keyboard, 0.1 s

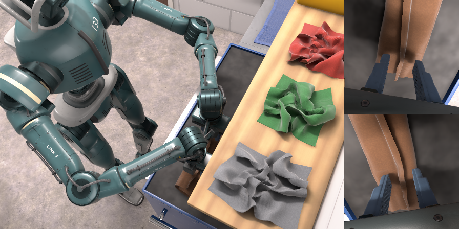R -38 988 370, 0 100 -1, 87 0 -49, 33. L 16 985 491, 1 100 0, -86 0 50, 35. Base. Camera 1417, -10 86 50, 99 12 0

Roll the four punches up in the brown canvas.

R> a1 f3 s1 L> f3 x5
